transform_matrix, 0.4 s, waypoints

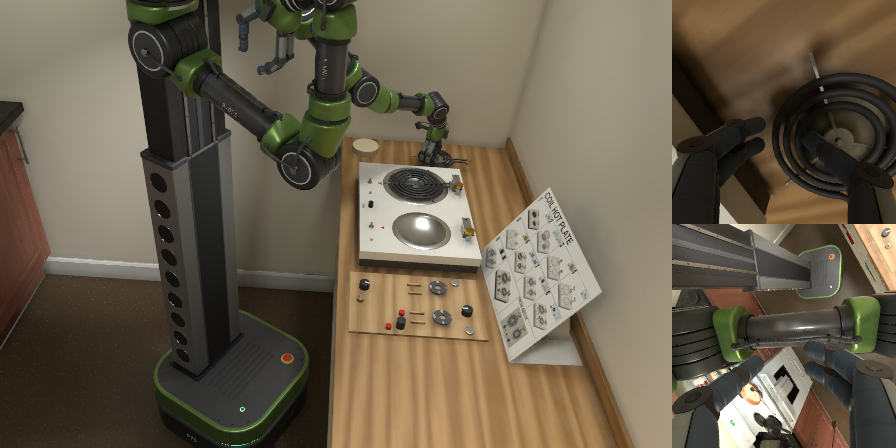R 303 -212 1598, -47 -1 -88, 88 0 -47, 40, tips 0 -29 145, 12 28 146, -12 28 146. L 347 739 906, -1 -16 -99, 9 98 -16, 37, tips 0 27 145, 12 -26 146, -12 -26 146. Base. Camera 971 -1063 2049, -38 69 -62, 85 52 6
right matrix: -0.004 0.884 -0.468 0.303 1.000 -0.002 -0.012 -0.212 -0.011 -0.468 -0.884 1.598; gripper: 0.040; thumb: 0.000 -0.029 0.145; index: 0.012 0.028 0.146; middle: -0.012 0.028 0.146
left matrix: -0.996 0.090 -0.012 0.347 0.091 0.982 -0.163 0.739 -0.003 -0.163 -0.987 0.906; gripper: 0.037; thumb: 0.000 0.027 0.145; index: 0.012 -0.026 0.146; middle: -0.012 -0.026 0.146
base: 0.000 0.000 0.000

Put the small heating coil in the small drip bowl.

right matrix: -0.003 0.884 -0.468 0.303 1.000 -0.001 -0.010 -0.213 -0.009 -0.468 -0.884 1.598
left matrix: -0.996 0.091 -0.012 0.345 0.091 0.982 -0.163 0.711 -0.003 -0.164 -0.986 0.906; gripper: 0.043; thumb: 0.000 0.031 0.146; index: 0.012 -0.028 0.147; middle: -0.012 -0.028 0.147
